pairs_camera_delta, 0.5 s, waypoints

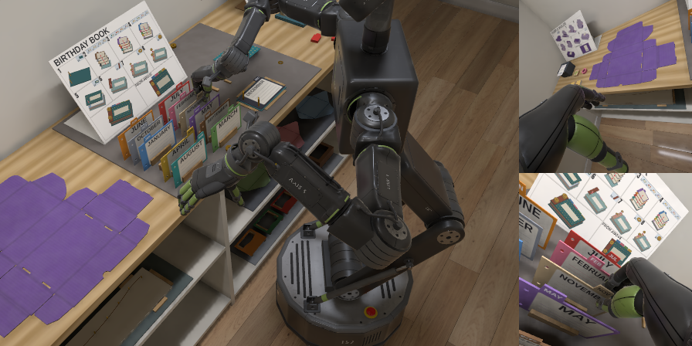R -183 -245 1736, -8 64 77, -81 -49 32, 0, tips 15 40 125, 21 54 126, 4 55 126, -13 55 122, -28 53 110. L -101 63 1169, 2 68 73, 100 0 -2, 96, tips 15 12 123, 21 -106 124, 4 -106 125, -13 -107 122, -28 -104 102. Base. Camera 1990, -2 -69 -73

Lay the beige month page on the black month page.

R: position x=+1 y=-26 z=-27 rotation rx=+0.0 ry=-0.6 rz=-1.0 thumb thumb_x=+5 thumb_y=+36 thumb_z=-20 index index_x=-2 index_y=-23 index_z=-11 middle middle_x=+1 middle_y=-9 middle_z=-6 ring ring_x=+1 ring_y=-7 ring_z=-2 little little_x=+0 little_y=-4 little_z=+0 | L: position x=+0 y=+0 z=+0 | base forward=+0 left=+0 turn_left=+0.0
